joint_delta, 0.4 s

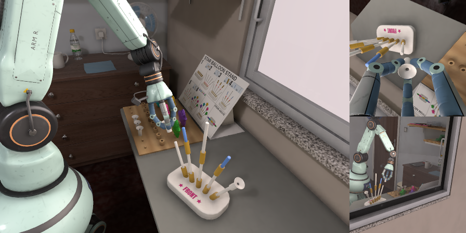R joints 7 8 128 -38 43 -28, 329 -151 204, -6 -44 -90, 61 69 -38, 12, tips 0 -15 147, 12 7 147, -11 6 146. Torso joints 258. Base. Camera -148 -546 652, 66 51 -56, 62 -78 3

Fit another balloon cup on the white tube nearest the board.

R517513504466491517488t500508496i490492494m509494495
